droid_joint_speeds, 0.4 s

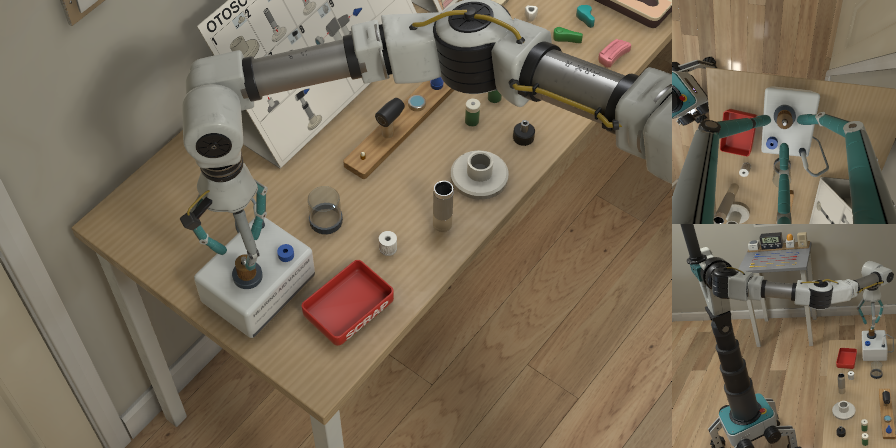R joints 78 42 -84 53 -96 82 -110, 664 -336 943, -1 1 -100, 51 -86 -1, 47, tips 0 -30 199, 26 15 199, -26 16 199. Torso joints 462. Base. Camera 362 588 2350, 9 -57 -82, -99 -8 -6

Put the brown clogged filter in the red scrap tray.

[0.00, -0.01, 0.00, -0.01, 0.00, 0.00, 0.00, 0.73, 0.000, 0.000, 0.000, 0.000, 0.000, 0.000, 0.000, 0.000, 0.000, 0.000, 0.000, 0.000, 0.000]
